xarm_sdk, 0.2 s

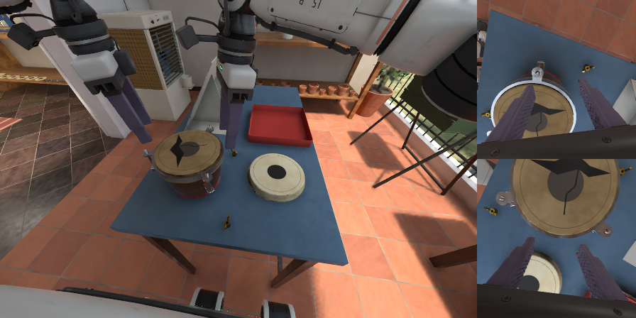R 471 86 156, -6 13 -99, 93 38 0, 70. L 444 287 174, 5 -7 -100, 88 48 0, 70. Base. Head 8 46. Camera 150 11 405, 69 10 -72, 14 -99 0
right.set_servo_cartesian([471.1, 86.1, 156.2, -179.7, -8.0, 112.0])
right.set_gripper_position(463)
left.set_servo_cartesian([443.6, 286.6, 174.1, 179.7, 5.0, 118.6])
left.set_gripper_position(463)
base.move(0.0, 0.0, 0.0)
head.move(8.0, 46.0)

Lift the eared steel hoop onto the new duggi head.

right.set_servo_cartesian([471.0, 86.0, 156.8, -180.1, -7.9, 112.1])
left.set_servo_cartesian([400.4, 278.0, 171.1, 180.0, 7.5, 112.7])
base.move(-0.2, 0.1, 0.0)
